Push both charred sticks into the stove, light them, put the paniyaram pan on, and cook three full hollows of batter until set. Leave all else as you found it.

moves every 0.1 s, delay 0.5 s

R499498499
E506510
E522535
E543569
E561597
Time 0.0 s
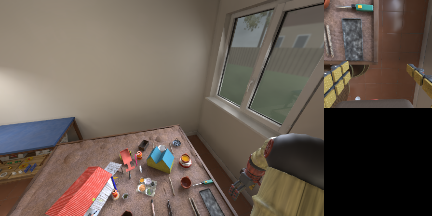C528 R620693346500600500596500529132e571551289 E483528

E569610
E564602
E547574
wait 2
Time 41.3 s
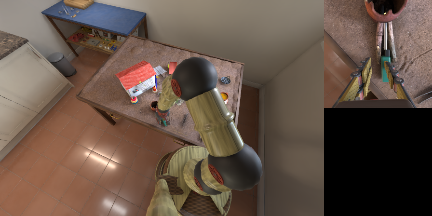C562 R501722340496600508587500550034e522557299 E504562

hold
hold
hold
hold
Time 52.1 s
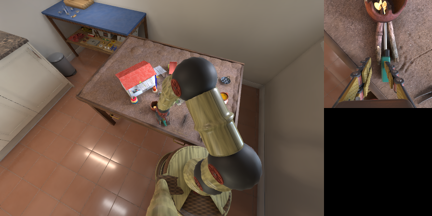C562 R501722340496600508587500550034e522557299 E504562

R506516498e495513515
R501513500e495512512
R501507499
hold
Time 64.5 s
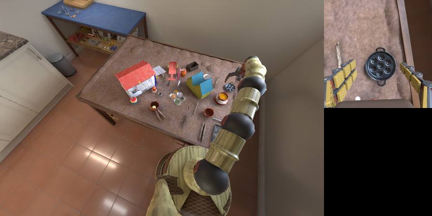C562 R667715429509598515586500449107e607613334 E504562

R498498498
hold
hold
R499500494500501499500
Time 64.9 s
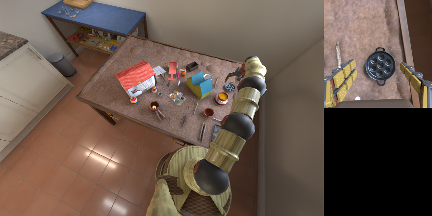C562 R667714429509598515586500449107e607612334 E504562

R500504490
R500511491
R500517495
R499522498
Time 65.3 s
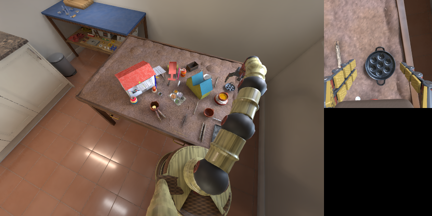C562 R667714429509598515586500449107e607612334 E504562

R499521500
R498517499500500500500
R498512498
R498506498
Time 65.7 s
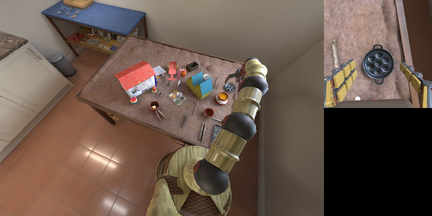C562 R668718427509598515586500449107e607613334 E504562

hold
hold
hold
hold
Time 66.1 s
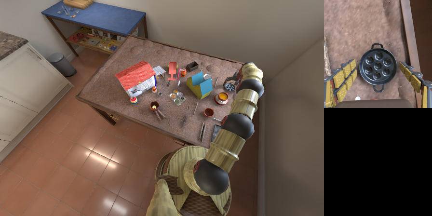C562 R667727427509598515586500449107e608619334 E504562

hold
R499498499
hold
R499498499500500500500
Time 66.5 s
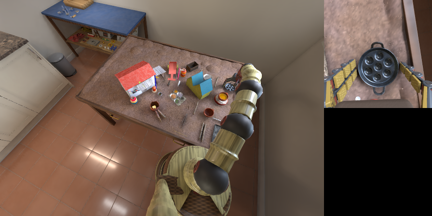C562 R667729427509598515586500449107e608619335 E504562

hold
hold
R499498498500500500476
hold
